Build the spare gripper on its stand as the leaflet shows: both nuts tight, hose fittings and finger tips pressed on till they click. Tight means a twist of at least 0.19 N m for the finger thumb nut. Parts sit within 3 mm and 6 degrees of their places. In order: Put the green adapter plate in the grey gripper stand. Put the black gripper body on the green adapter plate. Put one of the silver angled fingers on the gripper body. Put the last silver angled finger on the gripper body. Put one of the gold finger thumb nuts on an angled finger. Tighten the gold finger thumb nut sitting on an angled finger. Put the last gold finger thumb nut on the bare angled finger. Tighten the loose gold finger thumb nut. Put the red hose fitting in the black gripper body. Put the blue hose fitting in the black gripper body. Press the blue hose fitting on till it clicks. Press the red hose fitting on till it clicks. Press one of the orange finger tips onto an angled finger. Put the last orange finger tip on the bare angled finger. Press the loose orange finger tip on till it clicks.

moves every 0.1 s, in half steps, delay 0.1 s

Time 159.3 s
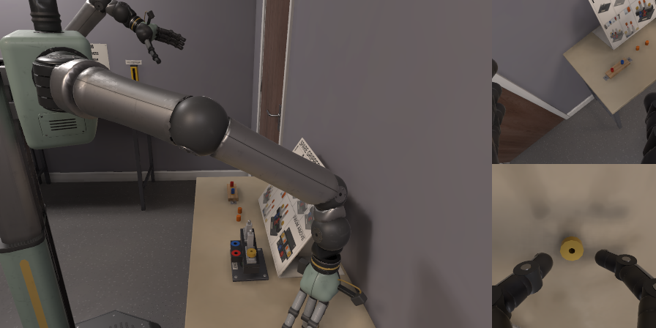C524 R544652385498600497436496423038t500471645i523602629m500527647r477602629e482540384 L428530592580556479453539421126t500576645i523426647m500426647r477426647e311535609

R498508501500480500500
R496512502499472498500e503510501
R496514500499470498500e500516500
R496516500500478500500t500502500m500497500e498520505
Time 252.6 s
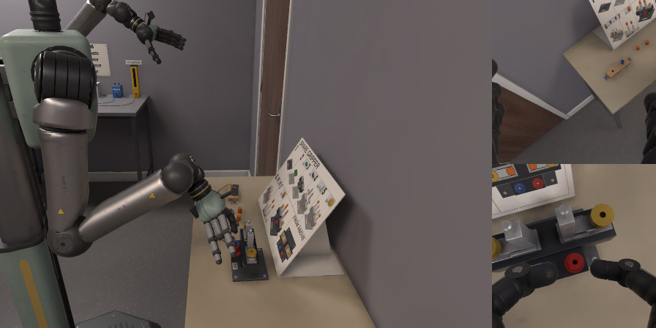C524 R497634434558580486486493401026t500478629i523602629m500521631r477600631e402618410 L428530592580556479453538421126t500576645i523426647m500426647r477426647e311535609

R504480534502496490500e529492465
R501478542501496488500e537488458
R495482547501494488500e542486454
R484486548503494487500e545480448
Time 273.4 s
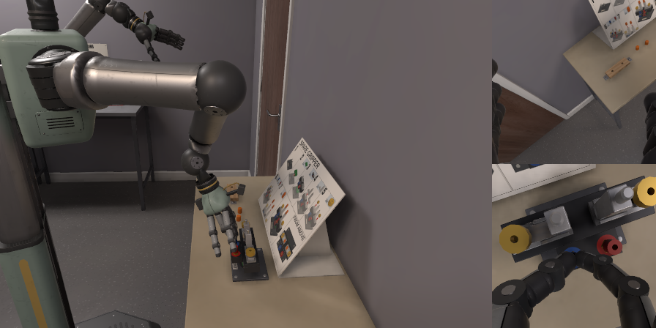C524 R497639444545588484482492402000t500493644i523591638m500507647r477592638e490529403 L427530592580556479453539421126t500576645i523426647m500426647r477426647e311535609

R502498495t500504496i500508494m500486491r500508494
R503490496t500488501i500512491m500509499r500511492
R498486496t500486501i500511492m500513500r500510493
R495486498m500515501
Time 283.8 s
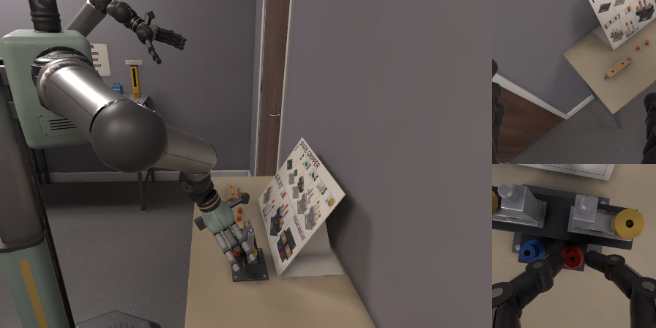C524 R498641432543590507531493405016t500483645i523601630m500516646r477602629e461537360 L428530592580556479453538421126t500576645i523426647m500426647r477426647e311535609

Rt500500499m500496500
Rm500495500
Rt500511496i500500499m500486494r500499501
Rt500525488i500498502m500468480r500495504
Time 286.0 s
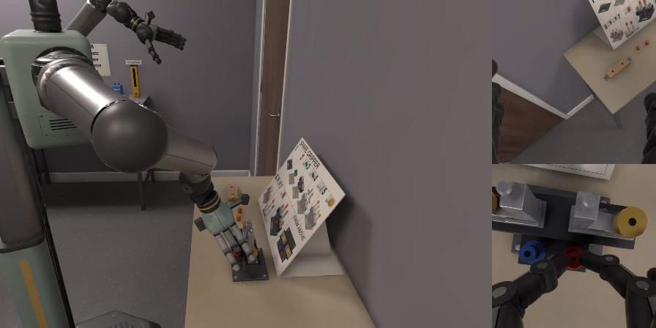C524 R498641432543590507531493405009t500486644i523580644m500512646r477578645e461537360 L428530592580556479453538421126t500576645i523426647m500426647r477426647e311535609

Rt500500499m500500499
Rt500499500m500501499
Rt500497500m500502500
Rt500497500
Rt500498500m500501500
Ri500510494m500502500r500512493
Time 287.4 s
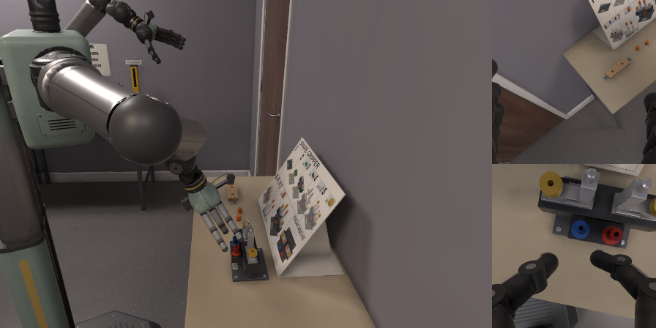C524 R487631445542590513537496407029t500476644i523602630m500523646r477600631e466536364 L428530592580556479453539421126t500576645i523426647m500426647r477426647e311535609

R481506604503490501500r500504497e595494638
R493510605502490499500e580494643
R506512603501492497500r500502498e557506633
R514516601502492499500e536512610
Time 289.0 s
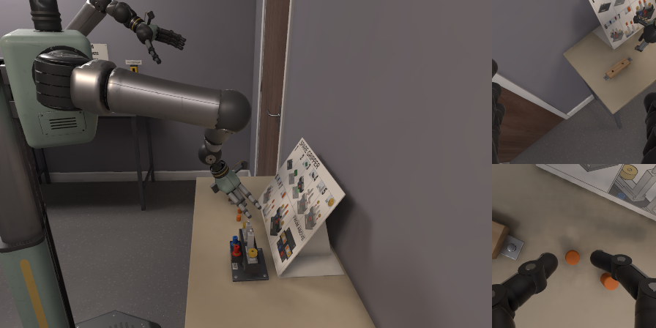C524 R500652508542589520555493417029t500476644i523603629m500523646r477603629e493547433 L428530592580556479453539421126t500576645i523426647m500426647r477426647e311535609

hold
hold
R501498497
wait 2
R498516496
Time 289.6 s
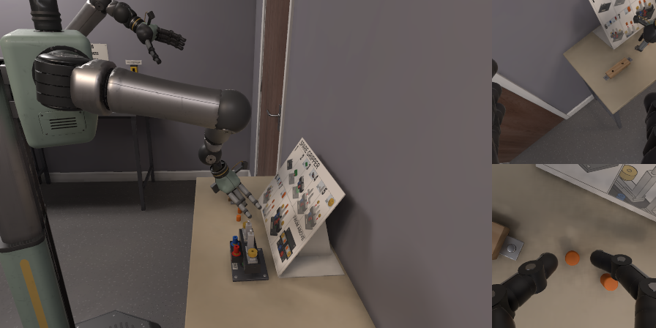C524 R500652508542589520555493417029t500476644i523603629m500523646r477603629e493547432 L428530592580556479453538421126t500576645i523426647m500426647r477426647e311535609

R501532497501498502500m500499500
R501534497t500503500m500496500
R499522498
R498510496t500503500m500496500
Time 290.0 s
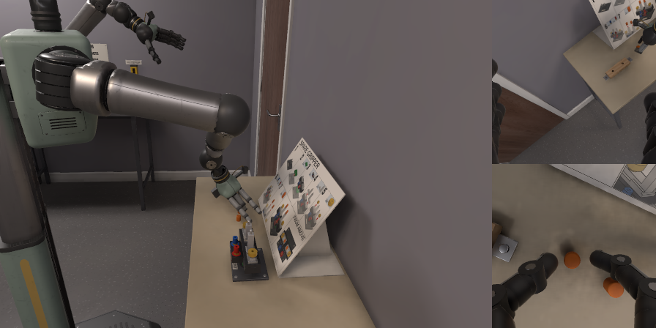C524 R500657508541589520555493417028t500476644i523603629m500522646r477603629e492550433 L428530592580556479453538421126t500576645i523426647m500426647r477426647e311535609

Rt500503500m500496500
Rt500503501m500496501
Rt500503501m500496500
Rt500504501m500495500
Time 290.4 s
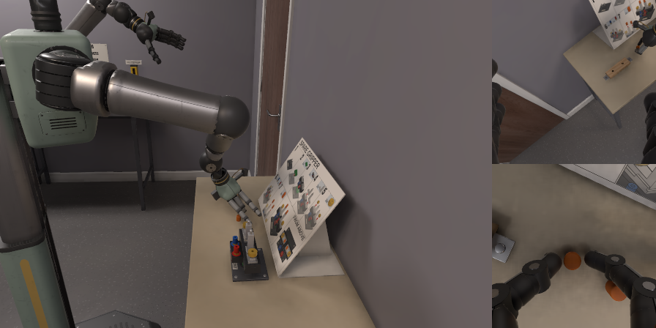C524 R500658508541589520555494417019t500480644i523603629m500517647r477603629e492551433 L428530592580556479453538421126t500576645i523426647m500426647r477426647e311535609

Rt500505500m500494500
Rt500505500
Rt500503499m500495498
Rt500508496i500497502m500486493r500495504
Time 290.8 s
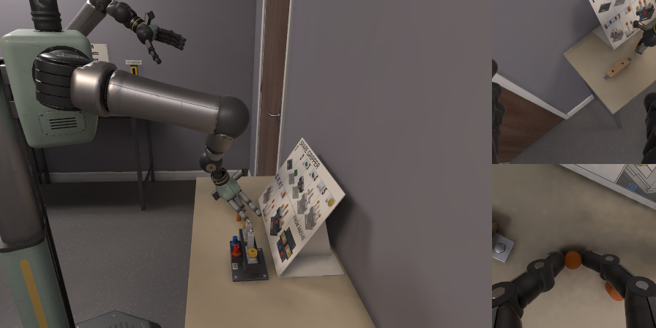C524 R500658508541589520556494417013t500483646i523603629m500513648r477603629e492551433 L428530592580556479453538421126t500576645i523426647m500426647r477426647e311535609

Rt500514494i500494505m500479489r500494505
R499494498t500515493i500494505m500479489r500494505
R500468496t500515494i500494505m500479490r500494505
R499438489i500494505r500494505
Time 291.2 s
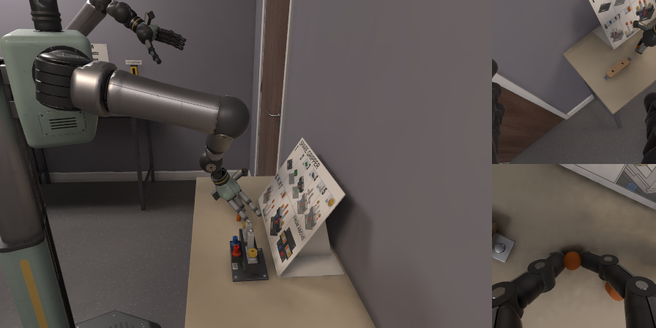C524 R500658508541589520556493417010t500484645i523598633m500511646r477597633e492551433 L428530592580556479453538421126t500576645i523426647m500426647r477426647e311535609

R500416473t500515494i500493505r500493505e509444473
R502408456i500494504r500493504
R505412439498500501500
R507422422i500496502r500494503
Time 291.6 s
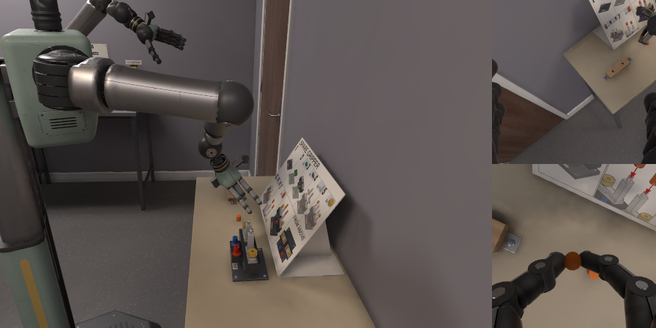C524 R500642503541589521556494417010t500484645i523590639m500512646r477589640e494540426 L428530592580556479453538421126t500576645i523426647m500426647r477426647e311535609

R508432410i500496502r500493504
R508442406i500495503r500493504
R508452402i500495503r500494503
R508460397
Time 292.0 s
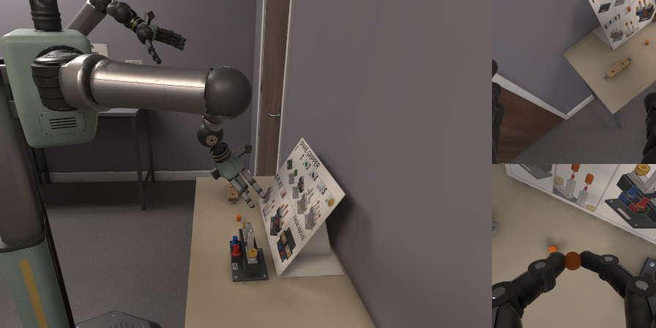C524 R502627485541589520556493417010t500484645i523585642m500512646r477582643e491531404 L428530592580556479453538421126t500576645i523426647m500426647r477426647e311535609

R509468394499498498500
R511474393
R510486392
R510496396
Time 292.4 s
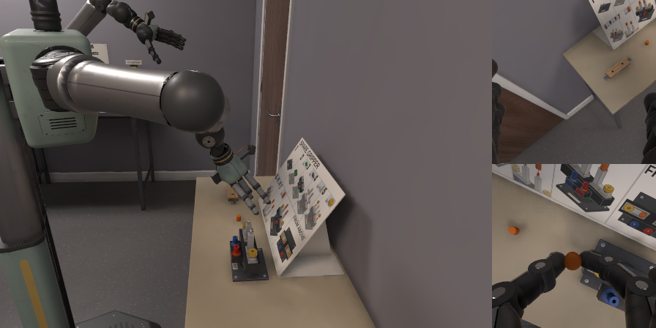C524 R505619462541589520556493418010t500484645i523581644m500512646r477579645e478530377 L428530592580556479453538421126t500576645i523426647m500426647r477426647e311535609

R506512416
R504522446502500499500
R502516474
R500506491
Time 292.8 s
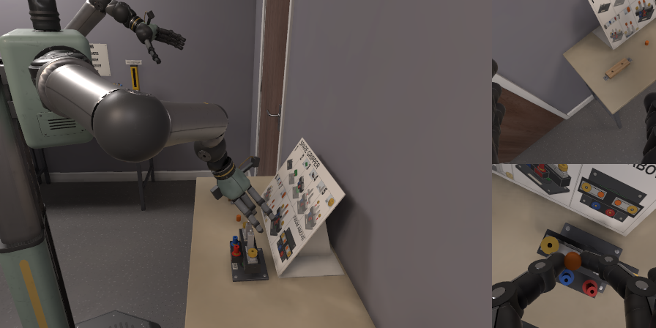C524 R506621444541589521556493418010t500484645i523581644m500512646r477579645e461534360 L428530592580556479453539421126t500576645i523426647m500426647r477426647e311535609

hold
hold
hold
hold
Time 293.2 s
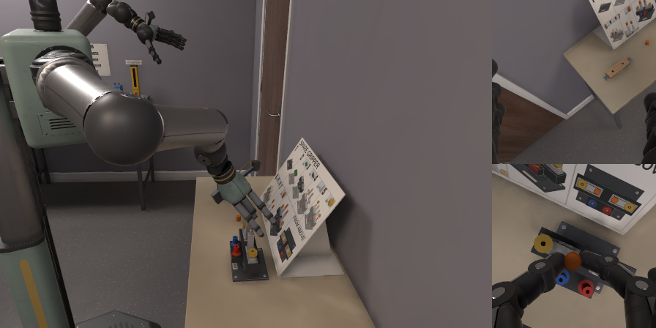C524 R506622443541589521556493418010t500484645i523581644m500512646r477579645e460534359 L429530592580556479453538421126t500576645i523426647m500426647r477426647e311535609

hold
R498498501
hold
hold
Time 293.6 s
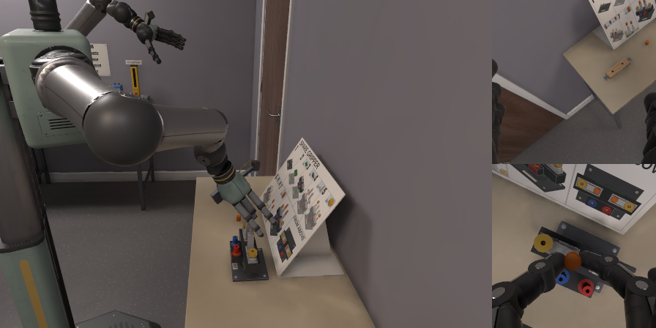C524 R506622443541589521556493418010t500484645i523581644m500512646r477579645e460534359 L428530592580556479453538421126t500576645i523426647m500426647r477426647e311535609

hold
R500500500499498503500
R500500500497498504500
R500502500
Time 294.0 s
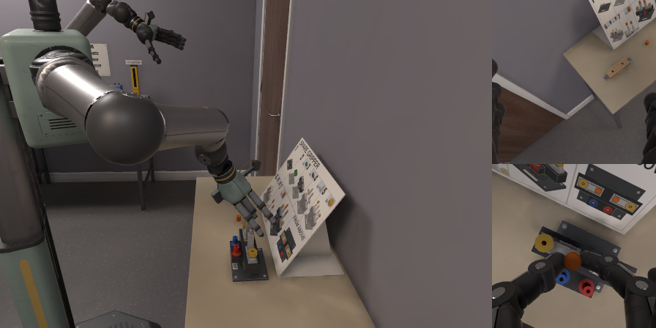C524 R506622443540589521557493418010t500484645i523581644m500512646r477579645e460534359 L428530592580556479453538421126t500576645i523426647m500426647r477426647e311535609

R500504500
R499506498
R497506499
R497508499
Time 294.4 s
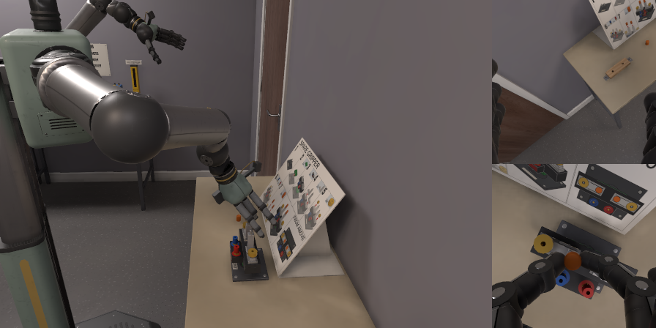C524 R507624444540590520557493418010t500484645i523581644m500512646r477579645e462534360 L428530592580556479453538421126t500576645i523426647m500426647r477426647e311535609

R499508498
hold
hold
hold
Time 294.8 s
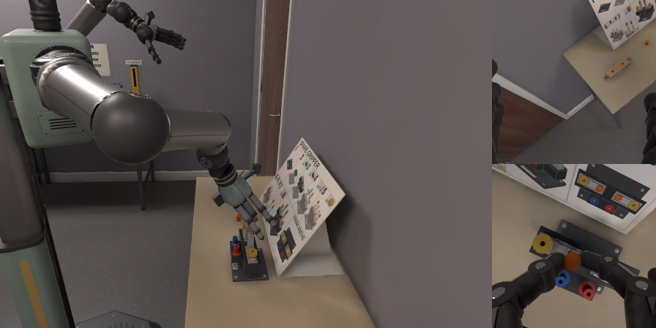C524 R507625444540590520557493418010t500484645i523581644m500512646r477579645e462534360 L428530592580556479453538421126t500576645i523426647m500426647r477426647e311535609

R497504499t500523488i500501499m500467480r500501499
R497508499t500533480m500455465
R499512498i500500499
R499514498t500533480i500498501m500454463r500499500
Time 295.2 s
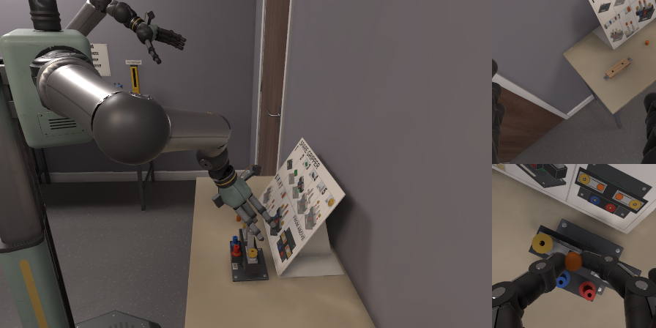C524 R507626444540589520557493418008t500486644i523582644m500511646r477579644e462534360 L428530592580556479453538421126t500576645i523426647m500426647r477426647e311535609

R499516498t500533480i500497501m500453462r500499501
R498520496t500533479i500497501m500452460
hold
Rt500533479
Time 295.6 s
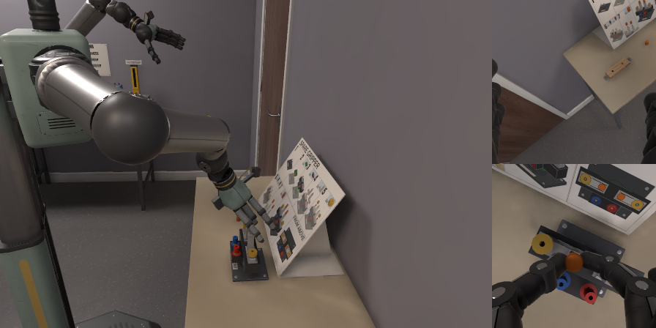C524 R507627444541589521557493418008t500486643i523578645m500512646r477579645e462535360 L428530592580556479453539421126t500576645i523426647m500426647r477426647e311535609

R500510496r500499500
R497504495
R498500496
R498496496
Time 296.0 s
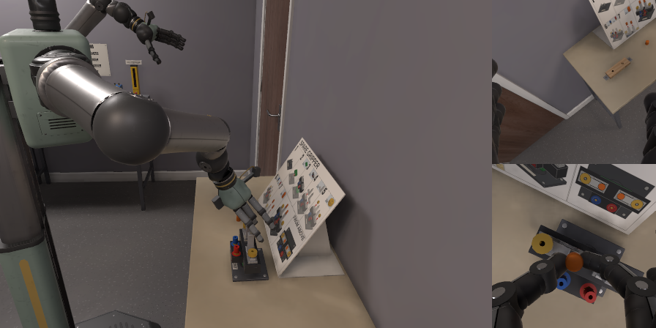C524 R507627444540589520557493418008t500486643i523578645m500512646r477577645e462535360 L428530592580556479453538421126t500576645i523426647m500426647r477426647e311535609

R498496496
hold
hold
R499496498
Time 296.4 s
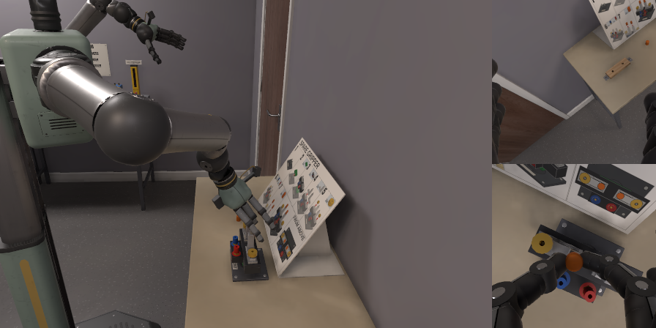C524 R507627444540589520557493418008t500486643i523578645m500512646r477577645e462535360 L428530592580556479453538421126t500576645i523426647m500426647r477426647e311535609

R499494498
hold
R497492499
hold
hold
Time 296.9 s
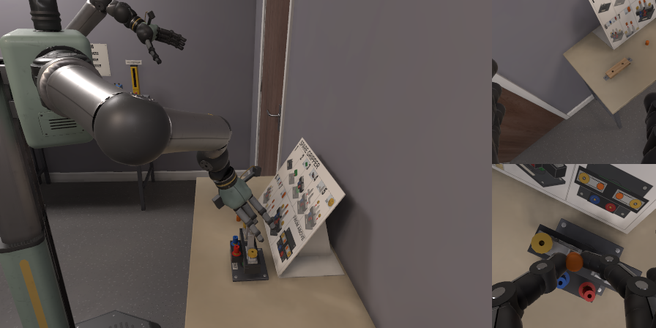C524 R507627443540590520557493418008t500486643i523578645m500512646r477577645e462535360 L429530592580556479453538421126t500576645i523426647m500426647r477426647e311535609

hold
R498498501t500518491m500471484
R497500499t500499500m500499500
Rm500500501
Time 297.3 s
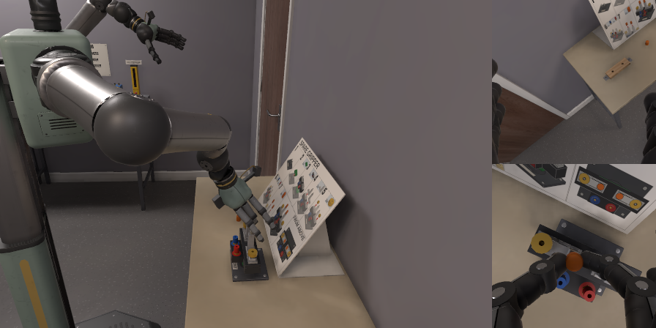C524 R507627444540589520557493418009t500486643i523578645m500512646r477577645e462535360 L428530592580556479453538421126t500576645i523426647m500426647r477426647e311535609

Rm500501500
Rt500501499
Rt500501499m500501499
Rt500497499i500502499m500505499r500502499
Rt500495500i500512494m500507500r500512494
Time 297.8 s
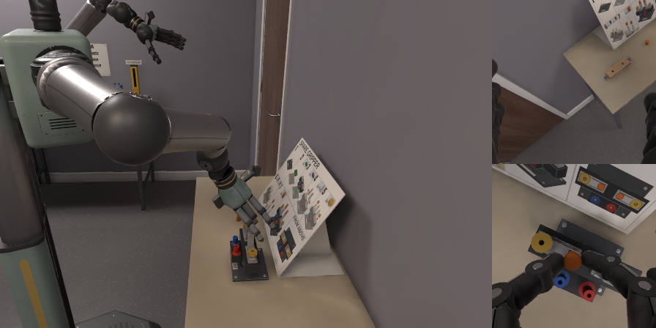C524 R507627444540589520557493418014t500482644i523578645m500514646r477577645e462535360 L428530592580556479453538421126t500576645i523426647m500426647r477426647e311535609

Rt500493500i500514492m500505500r500517491
Rt500495501i500516490r500514492
R498496501t500496501i500514490m500503500r500513491
R499478503t500498501m500503500r500509493
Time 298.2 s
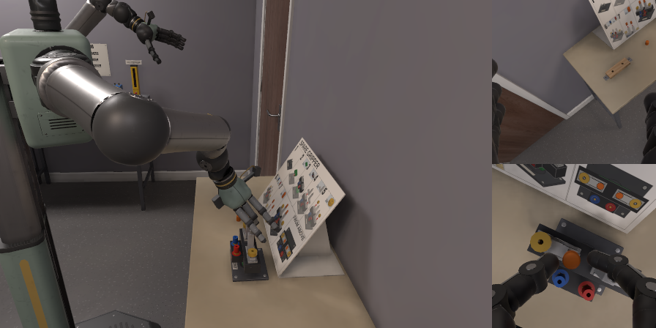C524 R507627443540589520557493418026t500476644i523594636m500520646r477594636e462535360 L428530592580556479453538421126t500576645i523426647m500426647r477426647e311535609

R497458508i500506495r500507494
R491458539499502498500e539480536
R487470572498502496500e575472572
R488486591496502497500i500501499r500503497e593470603
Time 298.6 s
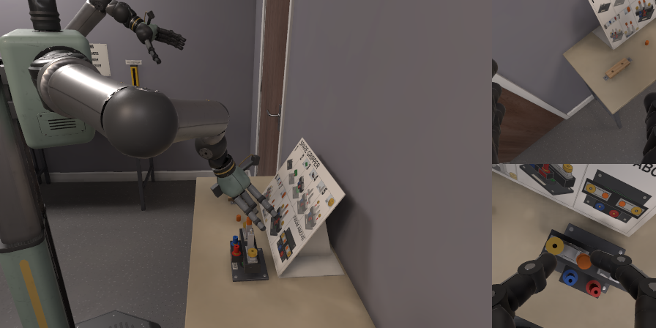C524 R506619449541589520556492418030t500475645i523602630m500523646r477600631e465533363 L428530591580556479453539421126t500576645i523426647m500426647r477426647e311535609

R485502598
R484514596
R484524591498500501500
R483534585496502502500
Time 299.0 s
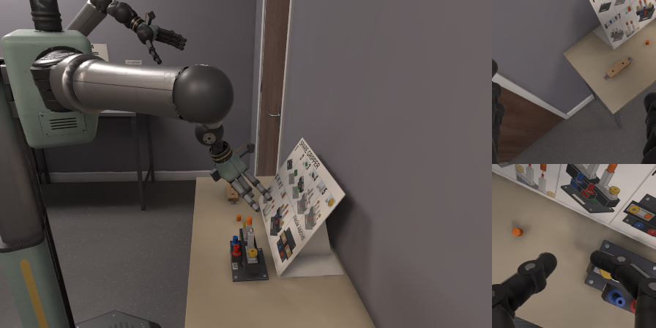C524 R503621471541589518556491418030t500475645i523602629m500523646r477600631e483528386 L429530592580556479453538421126t500576645i523426647m500426647r477426647e311535609

R484546582497502504500
R488560573e530526602
R492570563500500504500
R493578548499500507500
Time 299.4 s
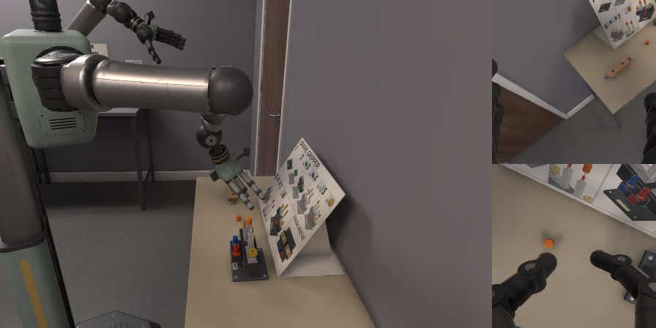C524 R500632488539591516555490417030t500475645i523602629m500523646r477600631e492532411 L428530592580556479453538421126t500576645i523426647m500426647r477426647e311535609

R495584534499500507500
R496574518501500506500
R497554504500500504500
R499526498
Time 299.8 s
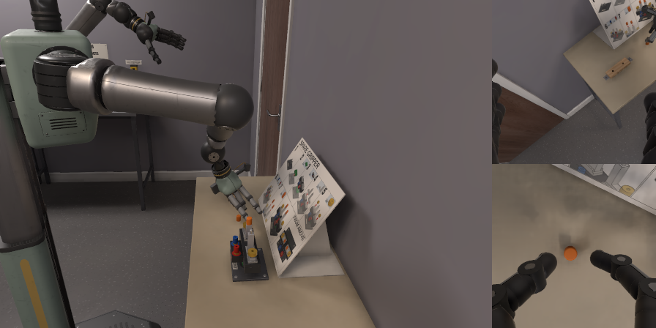C524 R499649495535593515555492417030t500475645i523602629m500523646r477600631e493542423 L428530592580556479453538421126t500576645i523426647m500426647r477426647e311535609

hold
R499498498
hold
hold
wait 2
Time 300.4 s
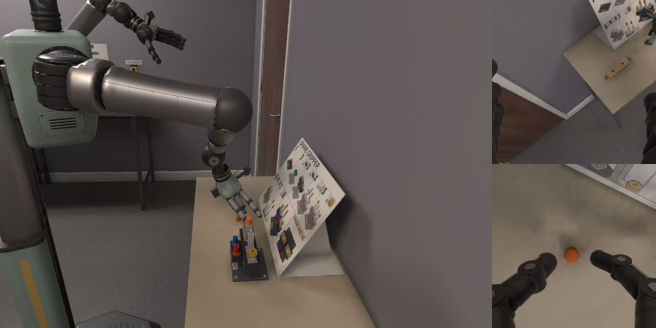C524 R499652495534593514555492417030t500475645i523602629m500523646r477600631e493544423 L428530592580556479453538421126t500576645i523426647m500426647r477426647e311535609

R501498497
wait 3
R499518498
R499534498t500502500m500499500r500502498
R498532496502498499500t500505500m500496500
